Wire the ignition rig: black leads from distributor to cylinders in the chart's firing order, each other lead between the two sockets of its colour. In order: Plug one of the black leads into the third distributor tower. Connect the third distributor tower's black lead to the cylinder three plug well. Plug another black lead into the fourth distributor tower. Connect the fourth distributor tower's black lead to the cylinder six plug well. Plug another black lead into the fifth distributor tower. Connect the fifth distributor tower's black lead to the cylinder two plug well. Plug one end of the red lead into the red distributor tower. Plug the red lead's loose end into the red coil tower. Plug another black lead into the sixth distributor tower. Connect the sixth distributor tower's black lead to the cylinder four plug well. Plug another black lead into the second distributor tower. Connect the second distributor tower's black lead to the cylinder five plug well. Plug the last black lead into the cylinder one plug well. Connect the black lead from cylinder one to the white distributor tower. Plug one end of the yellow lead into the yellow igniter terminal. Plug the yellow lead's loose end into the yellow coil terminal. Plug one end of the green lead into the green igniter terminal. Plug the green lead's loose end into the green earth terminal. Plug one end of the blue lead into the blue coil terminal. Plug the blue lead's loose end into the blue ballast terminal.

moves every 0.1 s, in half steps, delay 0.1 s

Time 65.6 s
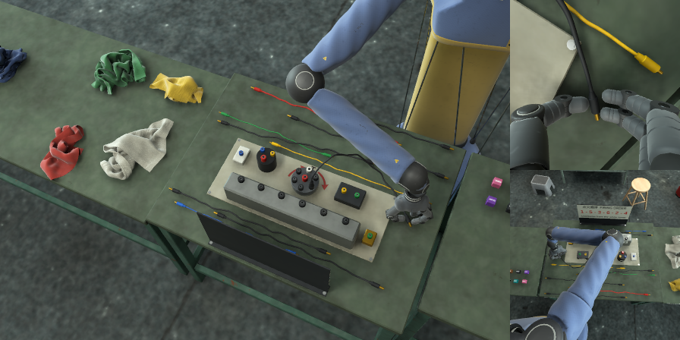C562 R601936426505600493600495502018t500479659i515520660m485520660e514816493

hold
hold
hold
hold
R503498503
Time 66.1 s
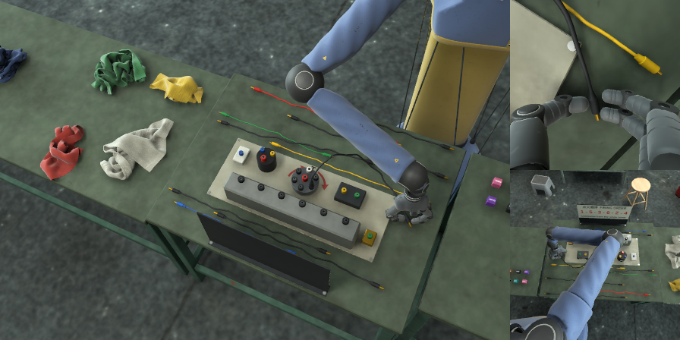C562 R601936426505600493600495502018t500479659i515520660m485520660e514816493

R503500503
R503500501
hold
hold
R503496501i500495500m500496500
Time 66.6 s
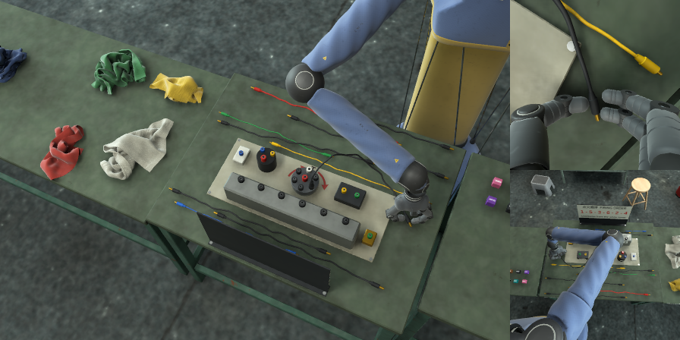C562 R601936426505600493600495502018t500479659i515520660m485520660e515816493

hold
Rm500496500
Ri500495500m500501500
Ri500495500m500501500
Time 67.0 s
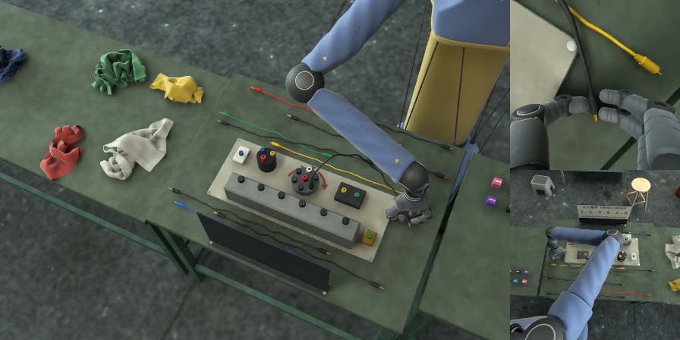C562 R601936426505600493600495502014t500479659i515515660m485517660e514816493

Ri500495500
Ri500495500
Rt500501500i500500499
Rt500505498i500498499m500497499
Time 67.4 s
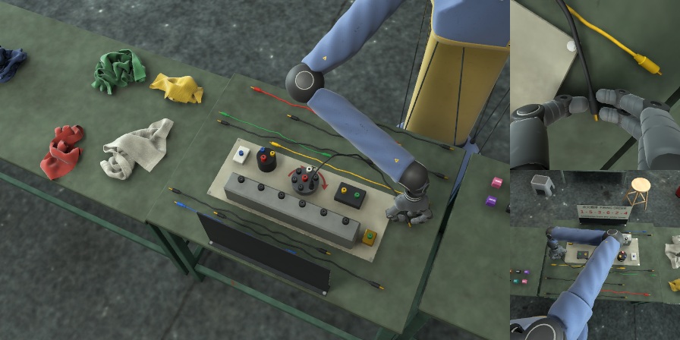C562 R601936426505600493600495502012t500479659i515510660m485518660e514816493

Rt500508496i500496497m500495498
R503494501t500508495i500495497m500494497
R503476501499504498500t500507496
R501454502498510496500t500507497i500493497m500494498
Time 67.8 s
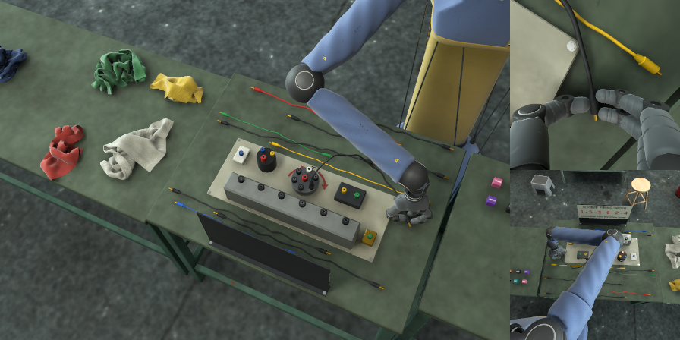C562 R601935426505600493600495502009t500482658i515510659m485516659e514815494

R491432504497516493500
R480418504495520487500t500507497
R462418507492526477500t500508496i500492496m500494497
R449426508489530470500t500509496e421468612
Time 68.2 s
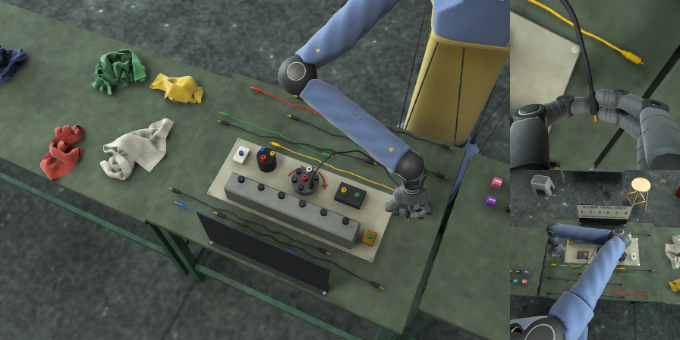C562 R598920426512599488598487489008t500482658i515510660m485515660e503809505

R439430509490534465500m500493497
R436434508491534463500
R432436509491534458500
R425436508491534454500
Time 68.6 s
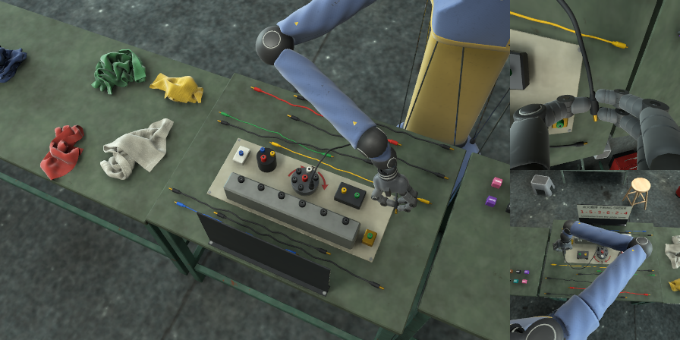C562 R585905428532592476586461467008t500482658i515510660m485515659e488803534

R420436510492536449500
R413436511494536446500
R411438510498534444500
R411444510504534442500
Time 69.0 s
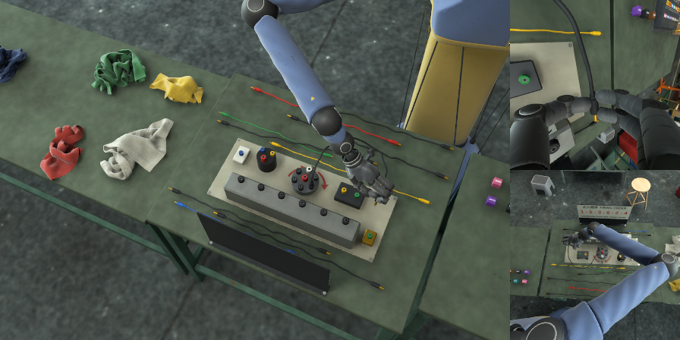C562 R567891429555574461554433449008t500482658i515510660m485515659e480796563

R409452510507534440500e489472583
R406458509512532441500
R404466508517530438500
R400478510524528438500
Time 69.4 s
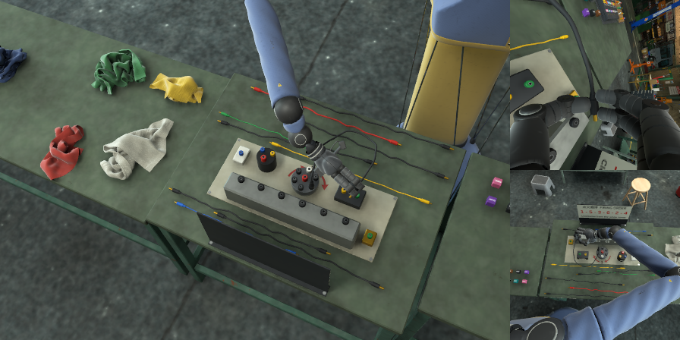C562 R547880431571550450508424435008t500482658i515510660m485515659e478791579

R398488511530526437500
R400500510534524438500
R398510511539522438500
R400522510543520438500
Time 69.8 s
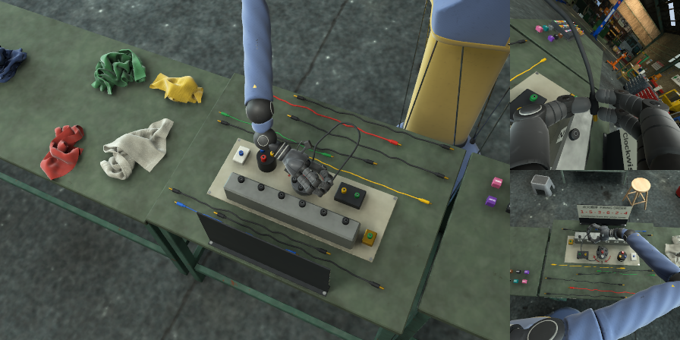C562 R525878433579528445463449422008t500482658i515510660m485515659e479796582

R409532506544516440500
R436550499535510450500
R468562492525506466500
R495562489514504481500
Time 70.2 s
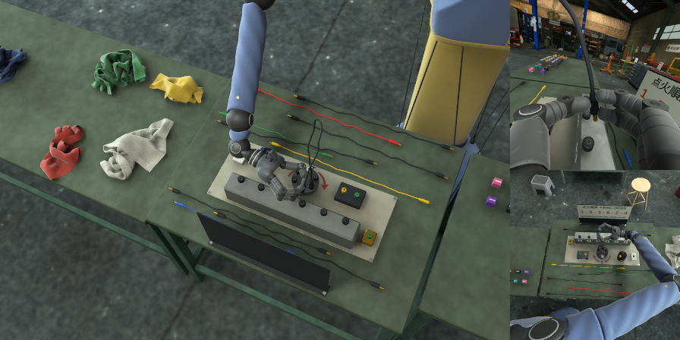C562 R507886433582512444444492417008t500482658i515510660m485515659e483810577

R512546488
R514524496
R507506501
hold
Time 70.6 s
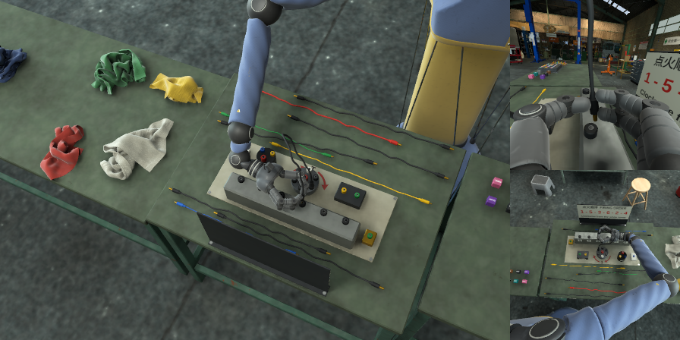C562 R508895431582510443443498418008t500482658i515510660m485515659e484816574

hold
hold
R501500502
R502504506498500501500
